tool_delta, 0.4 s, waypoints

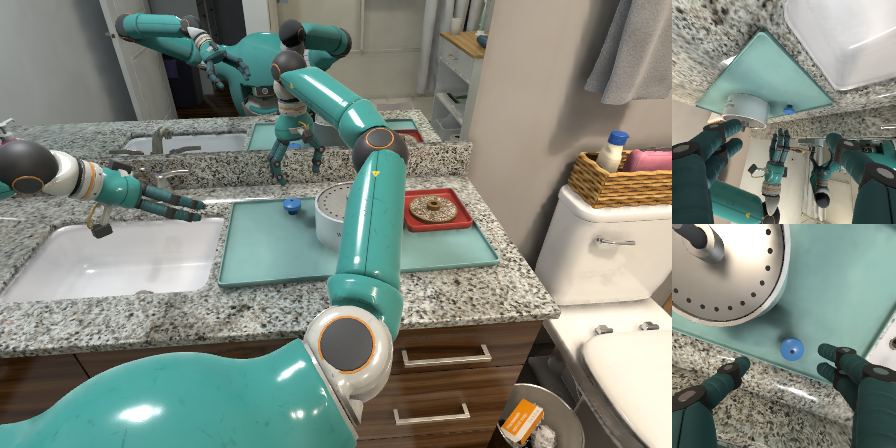R -95 452 827, 1 100 -1, -86 0 -50, 73, tips 0 -46 146, 12 45 147, -12 44 147. L -296 392 608, 54 62 57, -77 9 63, 92, tips 0 55 146, 12 -54 147, -12 -54 147. Base. Camera 581, -1 59 81, 100 1 0

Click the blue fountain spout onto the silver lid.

R477513535499501500501t500500500i500500500m500500500 L500501501500499500501t500500500i500501499m500500500 B500500500
